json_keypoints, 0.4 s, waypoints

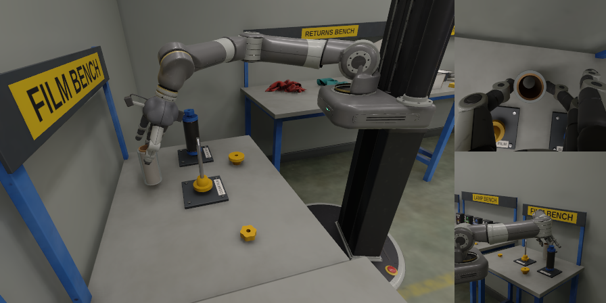R 746 286 127, 41 17 -90, 38 -92 0, 51, tips 0 -39 176, 30 104 173, 0 35 178, -30 104 173. Base. Camera 428 913 462, 10 -88 -47, -99 -9 -5
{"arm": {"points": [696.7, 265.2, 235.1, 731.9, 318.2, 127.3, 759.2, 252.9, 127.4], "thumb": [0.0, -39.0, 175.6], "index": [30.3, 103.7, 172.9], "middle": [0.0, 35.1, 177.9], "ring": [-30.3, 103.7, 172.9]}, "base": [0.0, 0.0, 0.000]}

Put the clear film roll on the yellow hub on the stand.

{"arm": {"points": [659.5, 271.4, 319.8, 697.3, 317.8, 212.0, 719.2, 266.4, 212.1], "thumb": [0.0, -26.5, 172.8], "index": [30.3, 108.4, 169.6], "middle": [0.0, 16.6, 173.0], "ring": [-30.3, 108.4, 169.6]}, "base": [0.1, 0.0, 0.000]}
